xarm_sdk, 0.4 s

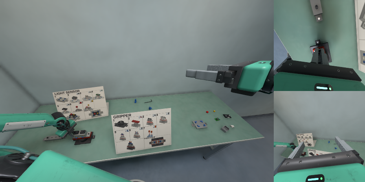R 437 -102 1507, 64 70 -32, 71 -69 -11, 110. L 319 579 935, 1 0 -100, 100 -5 1, 9. Base. Head 15 40. Camera 136 25 1637, 74 20 -64, 26 -96 0
right.set_servo_cartesian([436.5, -102.0, 1506.6, -161.3, -70.4, 28.1])
right.set_gripper_position(850)
left.set_servo_cartesian([319.0, 579.4, 935.1, 179.7, 0.0, 87.1])
left.set_gripper_position(66)
base.move(0.0, 0.0, 0.0)
head.move(15.3, 39.5)

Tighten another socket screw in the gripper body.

right.set_servo_cartesian([436.3, -102.0, 1506.6, -161.2, -70.5, 28.1])
left.set_servo_cartesian([316.9, 578.6, 935.4, 179.6, 0.2, 105.3])
left.set_gripper_position(182)
